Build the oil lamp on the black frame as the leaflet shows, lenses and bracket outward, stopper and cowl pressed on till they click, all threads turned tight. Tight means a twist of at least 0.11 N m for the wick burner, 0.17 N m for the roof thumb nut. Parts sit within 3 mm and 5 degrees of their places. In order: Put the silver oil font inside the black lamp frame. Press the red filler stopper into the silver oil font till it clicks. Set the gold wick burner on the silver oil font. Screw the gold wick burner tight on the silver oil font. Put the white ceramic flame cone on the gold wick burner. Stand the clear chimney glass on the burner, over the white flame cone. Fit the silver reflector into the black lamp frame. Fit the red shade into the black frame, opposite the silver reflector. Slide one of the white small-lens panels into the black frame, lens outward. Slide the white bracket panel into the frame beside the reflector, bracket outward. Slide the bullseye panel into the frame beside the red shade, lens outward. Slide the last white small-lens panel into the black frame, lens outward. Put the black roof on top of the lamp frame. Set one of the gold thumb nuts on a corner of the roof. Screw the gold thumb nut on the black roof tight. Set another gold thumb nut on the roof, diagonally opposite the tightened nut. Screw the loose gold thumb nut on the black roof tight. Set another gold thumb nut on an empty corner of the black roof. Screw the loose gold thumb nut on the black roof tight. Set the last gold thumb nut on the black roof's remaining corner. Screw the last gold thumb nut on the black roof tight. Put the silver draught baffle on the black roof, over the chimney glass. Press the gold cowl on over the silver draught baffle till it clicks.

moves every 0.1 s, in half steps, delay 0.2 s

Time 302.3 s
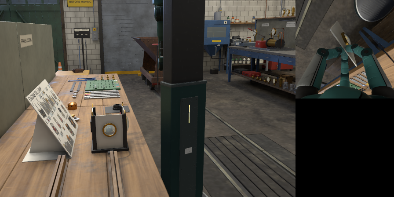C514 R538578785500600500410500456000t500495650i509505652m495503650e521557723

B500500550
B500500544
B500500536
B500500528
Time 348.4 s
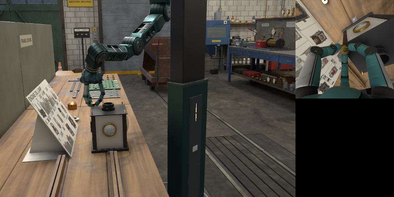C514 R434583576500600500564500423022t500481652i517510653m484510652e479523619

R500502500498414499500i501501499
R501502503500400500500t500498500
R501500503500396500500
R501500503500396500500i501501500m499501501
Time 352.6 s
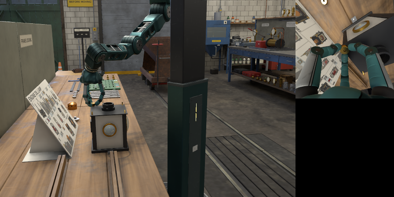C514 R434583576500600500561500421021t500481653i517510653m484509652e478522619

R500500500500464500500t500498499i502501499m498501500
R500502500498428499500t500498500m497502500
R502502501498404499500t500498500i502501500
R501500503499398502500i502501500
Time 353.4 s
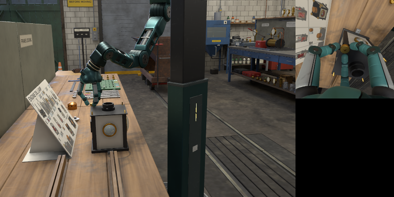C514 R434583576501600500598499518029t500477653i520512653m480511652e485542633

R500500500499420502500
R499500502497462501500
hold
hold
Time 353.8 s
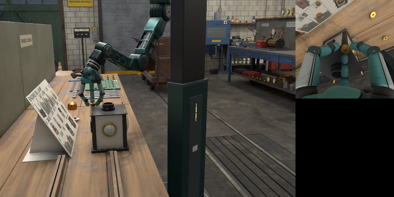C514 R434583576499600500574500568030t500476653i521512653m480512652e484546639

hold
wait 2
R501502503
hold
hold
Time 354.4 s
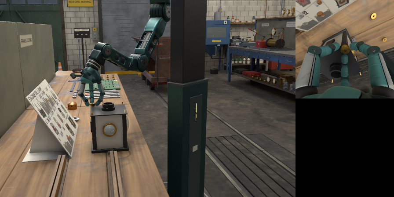C514 R434583576500600500574500567030t500476653i521512653m480512652e484546639

hold
R501500498500504500500t500506500i495497500m504498500
R501500498500508500500
R500500500502512501500t500504500m504498500
R500500500502522501500t500504498i495497497m504498498
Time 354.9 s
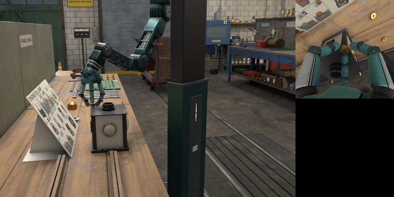C514 R434583576500600500575500566026t500479653i519511653m481511652e484546639

R502500501501554498500t500507497i491495495m508495496
R502500501501586498500t500506497
R500500500500600500500t500507497i492495496m508495496
R500500500501604503500t500511495i488493494m512493494
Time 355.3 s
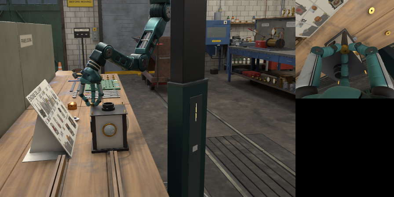C514 R434583576501600500592499540020t500482652i516509652m484509652e485543635

R503498499502604501500t500513493i484491491m515491491
R501498498502604501500t500514493i483490490m517490490
R501498498500604500500m516491491
R501498498500596500500
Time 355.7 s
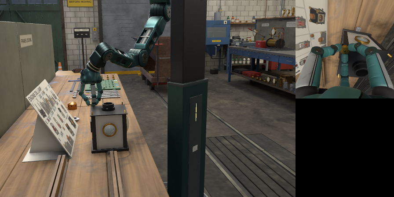C514 R434584576500600500593499464019t500483652i515509652m485509651e483533625

R503498499502560501500
hold
R501498498501504498500t500511495i486492493m513492493
Rt500510495i488493494m511493494
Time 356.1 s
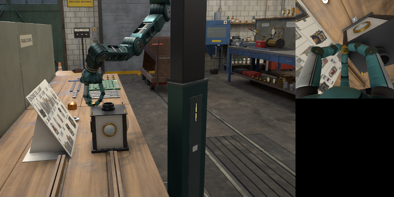C514 R434584576499600501560501420018t500483652i515509651m485509651e479522619

Rt500511495i486491493m513492493
Rt500507497i491495496m508495496
R500498500500496500500t500502499i497498499m503498499
R500498500500492500500t500499500i501500500m499500500
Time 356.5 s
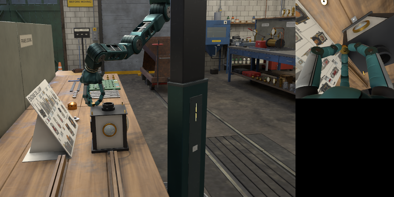C514 R434583576500600501559500419019t500482652i516509652m485509651e478521618

R500498500500486500500
R500500500500476500500t500499500i501501500m499501500
R500500500498446499500t500498500i502501500m498501500
R502500501498414499500i502501499
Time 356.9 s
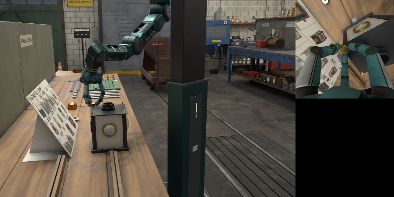C514 R434583576500600501566500425022t500480652i517510652m483510652e479524620

R501500503500400500500t500499499
R501500503500398500500t500499500
R499502502500398500500t500498500i501501500m499501500
R499502502499396502500i501501501
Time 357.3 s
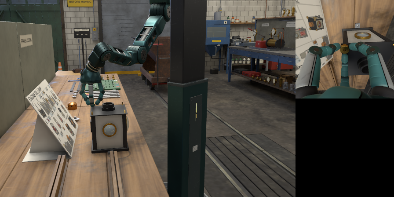C514 R434583576501600500598499479026t500478652i519511652m482511652e484538629

R499500502497396501500m498501501
R499500502498406499500
R499500502500442500500
R499500502500478500500
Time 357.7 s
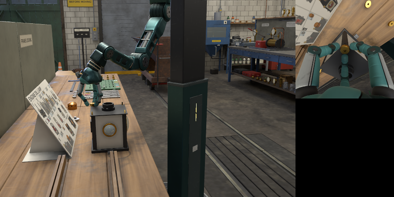C514 R434583576500600500584500554030t500477652i520512652m480511652e485545638

hold
hold
R502500501500506500500t500502500i497499500m503498500
R502500501500510500500t500504500i496497500m505497500
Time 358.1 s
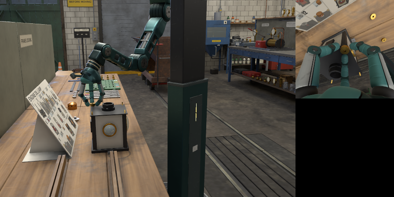C514 R434583576500600500573500568030t500477652i521512653m480512653e484546639

R500500500500514500500
R500500500500522500500t500501500i498499499m502499499
R500500500500554500500t500505498i493496496m508496496
R500500500500586500500t500507497i489494495m511494494
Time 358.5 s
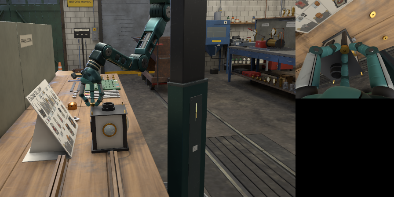C514 R434583576500600500579500561023t500480652i517510653m483510653e485545638

R501500498500600500500t500509496i489493494m512493493
R499500497500602500500t500510496i488493494m514492493
R499498497502604501500t500511495i486492493m515491492
R499498497502604501500t500512494i484491491m517490491
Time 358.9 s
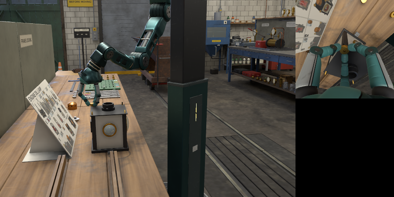C514 R434584576501600500600499502019t500481652i515509651m485509652e485540630

R498498499500602500500t500513494i483490491m517490490
R500498500500596500500
R499498502502560501500
R499498502501520498500
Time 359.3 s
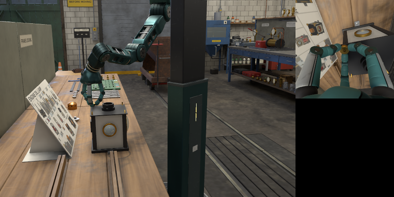C514 R434584576500600500573500431019t500482651i515509651m485509652e480525620

hold
R499498502500500500500t500510495i486492492m514492492
Rt500508496i489493494m511493494
Rt500510496i487492493m513492493
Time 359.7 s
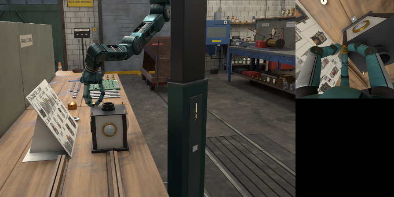C514 R434584576500600500559500420019t500482651i515509652m485509652e478522619

Rt500508496i489494494m511493494
R500498500500496500500t500503499i496498498m504498498
R500498500500492500500t500499500i501500500m499500500
R500498500498488499500t500499500
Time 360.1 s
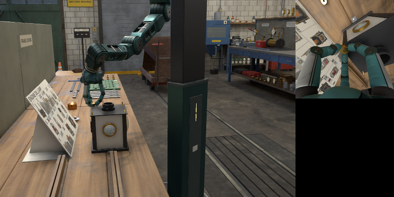C514 R434583576500600500560501420020t500481652i516509652m484509652e479522619

R500500500498478499500t500498500i501501500m499501500
R500502500500446500500t500498500i501501500m498501500
R500500500500412500500
R502500501500400500500
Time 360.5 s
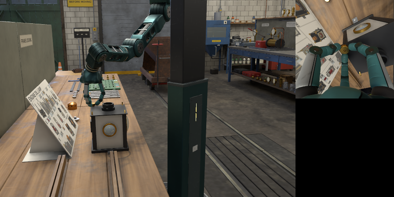C514 R434583576500600500582500443025t500478652i518510652m482510652e481528622

R501500503500398500500t500501499i500500499
R501500503500396500500i501500500
R499500502500396500500t500499500i502501500m499501500
R499502502500398500500
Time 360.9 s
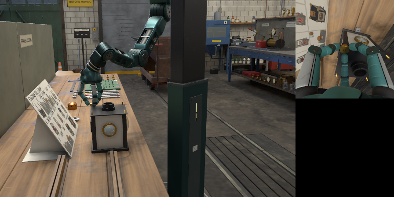C514 R434583576501600501600499508025t500479651i518511652m482511652e485541632

R499502502497404501500
R500500500497440501500t500499501m499501500
R499498502
R499500502
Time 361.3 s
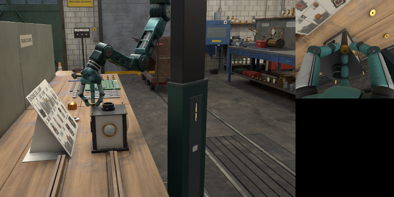C514 R434583576500600500574500567029t500477652i520511652m481511652e484546639

Ri501500500
Rt500503500i498499500m502499500
R500500500500504500500t500505500i497498500m504498500
R499500502500508500500
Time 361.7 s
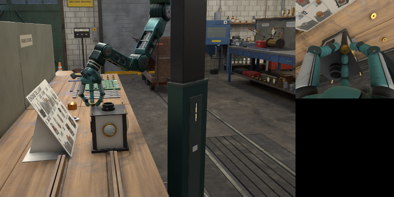C514 R434583576500600500574500567029t500477652i520511652m480511652e484546639

R500500500500512500500t500501500i499499500m501499500
R500500500500522500500t500506498i492496497m508496497
R502500501501554498500t500511495i487493493m513492493
R502500501501586498500t500509496i489494495m511494494
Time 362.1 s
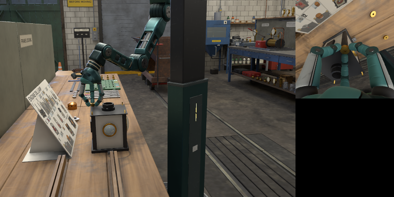C514 R434583576500600500581500559022t500481652i517510652m483510652e485546638

R500500500502600501500t500509496i489494495m512493494
R500500500502604501500t500511495i487493493m513492493
R503500499502604501500t500512494i485491492m515491492
R501498498502604501500t500514493i484490490m517490490
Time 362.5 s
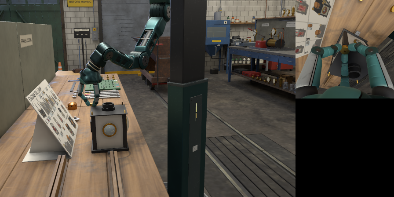C514 R434584576501600500598499482019t500483652i516509651m484509652e485539630

R501498498500602500500
R501498498500596500500
R501498498502560501500
hold
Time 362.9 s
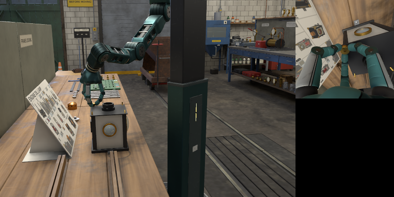C514 R434584576500600500567500426018t500483652i516509651m485509651e479525620

hold
R500498500498500499500
hold
hold
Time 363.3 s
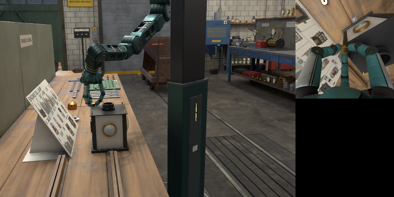C514 R434584577500600500560500420018t500483652i516509651m485509651e478522619

hold
hold
R501496498
R499496497
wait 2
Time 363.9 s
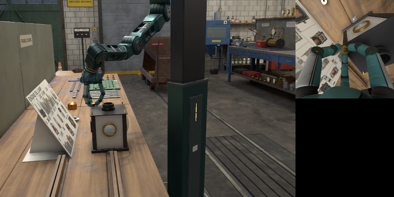C514 R434584576500600500560500420018t500483652i516509651m485509651e478521619

R499496497500496500500t500510495i488493493m512493493
R499496497500492500500t500504498i496497498m504497498
R499496497500488500500t500499500i501500500m499500500
R501496498498478499500t500499500m499501500
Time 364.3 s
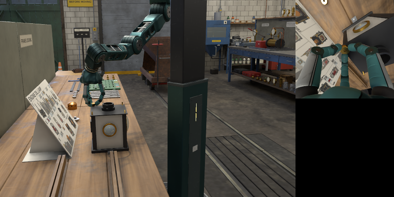C514 R434583576500600501561500421019t500483652i516509651m485509651e478522619

R501498498498446499500t500498500i501501500m498501500
R501502498500414500500t500498499i501501499m497501500
R502502501499400502500
R501502503499396502500
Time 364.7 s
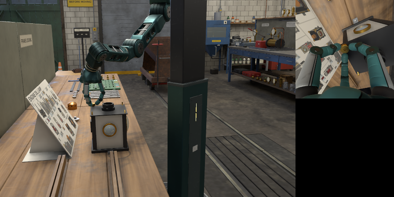C514 R434583576501600500582499443024t500479652i518511652m483510652e482531624

R498500504500396500500
R498500504500398500500
R499502502500398500500
R499502502498404499500
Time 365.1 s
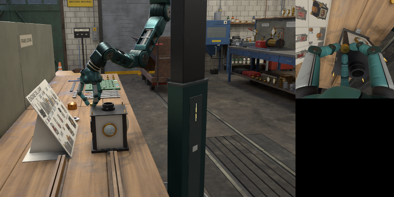C514 R434583576500600501598499518027t500479651i519511651m481511652e485543634

R499498502497440501500t500499501i500500501
R500498500m499501501
R500500500500498500500t500498501i501500501
hold
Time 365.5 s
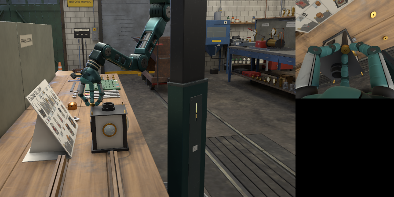C514 R434583576500600500574500567027t500478652i519511652m481511652e484546639

Rt500502500i499499500m502499500
R501502503501504498500t500505500i496498500m504498500
R501502503501508498500
R500500500500512500500t500502499i497498499m503498499
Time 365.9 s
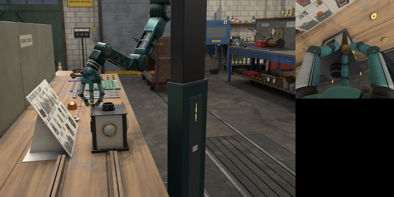C514 R434583576500600500574500567027t500478652i519511652m481511652e484545638

R500500500500522500500t500505497i492496496m509495496
R500500500500554500500t500510495i486492492m515491492
R500500500502586501500t500513494i483490490m518489489
R501500498502600501500
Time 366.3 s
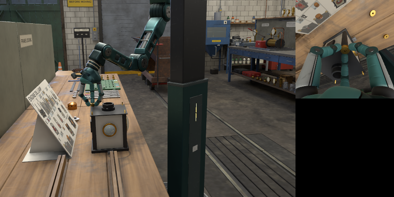C514 R434583576501600500588499548020t500482651i516509651m484509652e485545637

R501498498500604500500
R501498498500604500500
R501498498502602501500
R501498498502598501500
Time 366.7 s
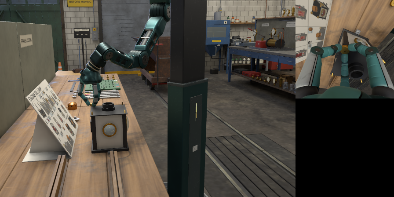C514 R434583576501600500596499473018t500483651i516509651m485509651e484536628

R501498498500594500500
R501498498500564500500
hold
hold
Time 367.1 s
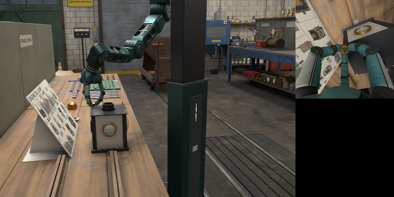C514 R434584576500600500561500421018t500483651i516509651m485509651e479522619

hold
R501498498501496498500t500507497i490494495m510494495
R501498498500492500500t500501499i498499499m502499499
R501498498500488500500t500499500i501500500m499500500
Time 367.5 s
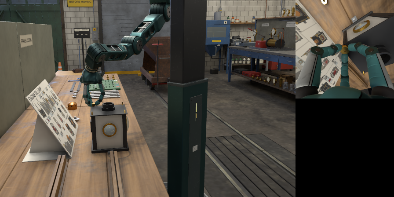C514 R434583576500600501560500420019t500483651i516509651m485509651e478521618

R501498498498478499500t500499500i501501500m499501500
R501500498498446499500t500499500i501501500m498501500
R500502500500414500500t500499500
R501502503500400500500t500500499
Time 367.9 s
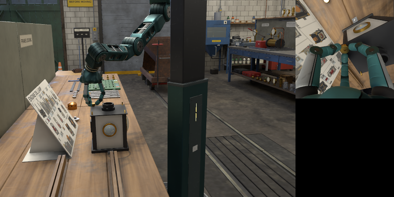C514 R434583576500600500577500436023t500480652i518510652m483510652e481528622

R501502503500396500500t500500499i500500499
R499502502500396500500
R499500502500398500500
R499500502498398499500
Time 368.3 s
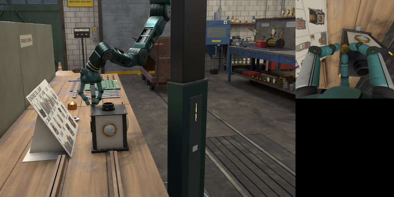C514 R434583576501600501600499508025t500479651i519511651m482510652e485541632

R499500502498404499500
R499500502497440501500
Rt500499501i500500501m499501500
R500500500500498500500t500498501i501501501m498501500
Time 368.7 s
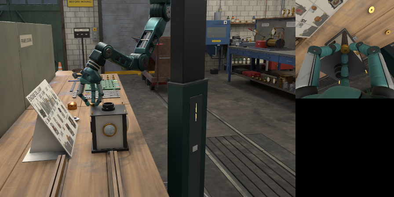C514 R434583576500600500576500565025t500480651i519511651m482510652e484545638

R500500500t500498501
Rt500500501i499500501m501499501
R501502503500504500500t500503501i497498501m503498501
R502500501500508500500t500504500
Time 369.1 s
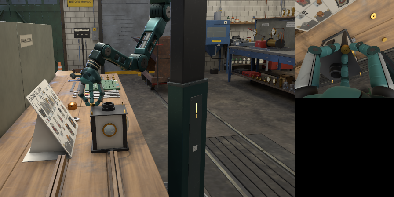C514 R434583576500600500574500568028t500478652i519511652m480511652e484546639

R500500500500514500500t500503499i496498498m504498498
R500500500500524500500t500507497i490494495m510494495
R500500500500554500500t500511495i485491492m516491492
R500500500503586499500t500514494i482490490m518490490
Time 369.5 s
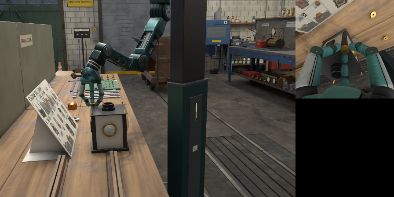C514 R434583576500600500579500561022t500481652i517510652m483510652e485545638

R501498498502600501500m518490490
R501498498502602501500t500513494
R501498498500604500500
R501498498500602500500t500512494m517490490
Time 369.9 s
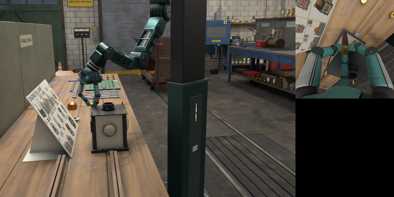C514 R434584576501600500600499502018t500483652i515509652m485509652e485539630

R501498498502598501500
R501498498502594501500i484491491m516491491
R501498498500562500500
R501498498500524500500
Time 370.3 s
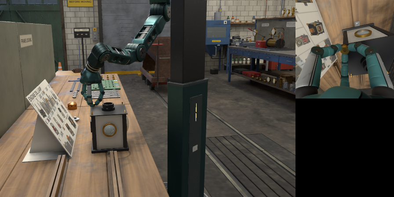C514 R434584576500600500574500433018t500483652i515509652m485509652e480525620

hold
hold
R498498499499496497500t500510495i486492493m514492493
R500498500498492499500t500504498i494497497m506497497
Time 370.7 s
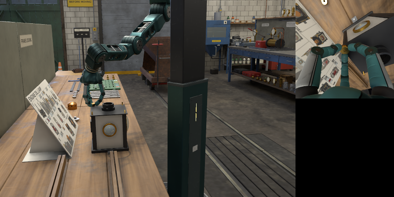C514 R434584576500600501560501420018t500483652i515509652m485509652e478521618

R500498500500488500500t500499500i500500499m499500500
R500498500500478500500t500499500i501500500
R501500498500446500500t500498500i501501500m499501500
R501500498500412500500t500498500i501501500m498501500
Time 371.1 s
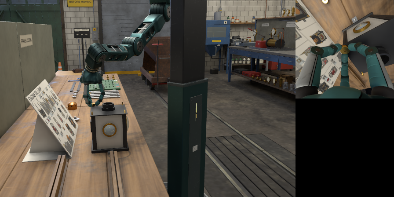C514 R434583576500600500568500426022t500481652i517510652m483510652e479524620

R501500503500398500500t500498500
R501500503500398500500i501501499m498501500
R499502502498398499500
R499502502498396499500t500499500i501501500m498501500
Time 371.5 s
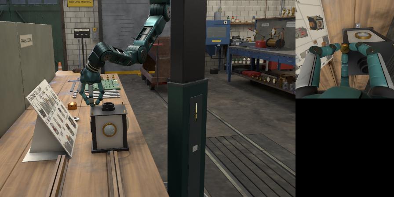C514 R434583576500600501598500479026t500479652i519511652m482510652e485538629

R499500502500398500500t500499500
R499500502500406500500t500499500
R499500502497440501500t500499500
Ri501500500
